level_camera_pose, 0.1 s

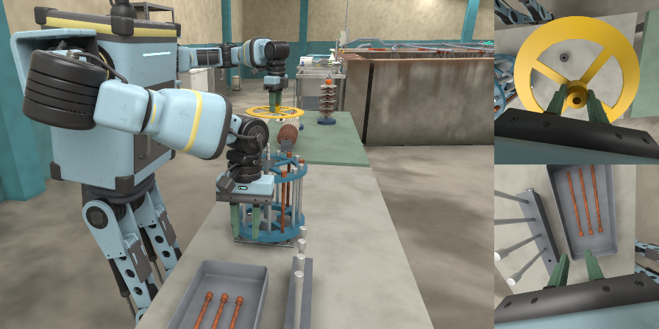R -8 377 630, -1 100 -5, -98 0 19, 30. L 105 246 1317, -1 100 1, 51 0 86, 37. Base. Camera 571, 0 34 94, 100 1 0
R498594408499600495402500519030 L526561579499600501551500586037 B500500500

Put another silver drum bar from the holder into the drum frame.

R506584407500600499402500519030 L526561579499600501551500586028
